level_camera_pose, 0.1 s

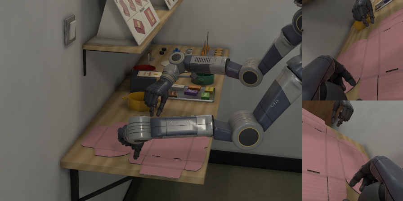R 33 751 1800, -18 95 -26, -56 -32 -76, 15, tips 15 26 124, 15 68 125, 6 44 75, -10 40 66, -21 39 60. L -38 751 1475, -6 95 32, 19 33 -92, 16, tips 15 -25 124, 15 -68 125, 6 -44 74, -10 -40 66, -22 -39 60. Base. Camera 799, 1 36 93, 100 -2 0
R508688700482595474444468424015t500500500i500500500m500500500r500500500l500500500 L491688619494595532519533408016t500500500i500500500m500500500r500500500l500500500 B500500500

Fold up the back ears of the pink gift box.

R508693700481594472447466422015l501500500 L490693620494594534516534407016t500499500m500501500l501500500
